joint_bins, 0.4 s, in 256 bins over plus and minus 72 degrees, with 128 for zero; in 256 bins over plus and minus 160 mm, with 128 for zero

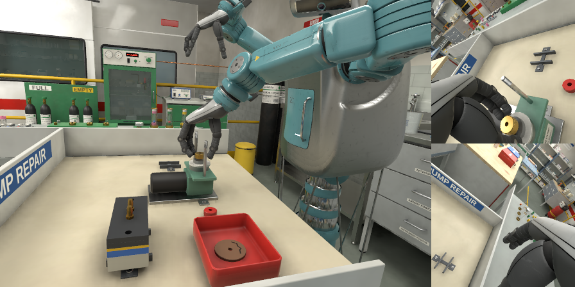R joints 129 21 -83 106 -96 96 -96, 464 -33 368, 0 0 -100, 100 0 0, 96, tips 15 -12 123, 21 106 124, 4 106 125. L joints 110 63 -115 123 58 -47 48, 486 225 109, -1 0 -100, -91 42 1, 34, tips 15 -22 124, 24 -71 125, 7 -72 126. Torso joints 263. Base. Camera 535 834 284, -13 -96 -24, -99 12 6

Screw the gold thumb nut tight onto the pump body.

128 128 128 128 128 128 128 255 128 128 128 128 128 128 128 128 128 118 110 138 131 109 83 196 91 128 128 128 128 128 128 128 128 128 129 128 128 128
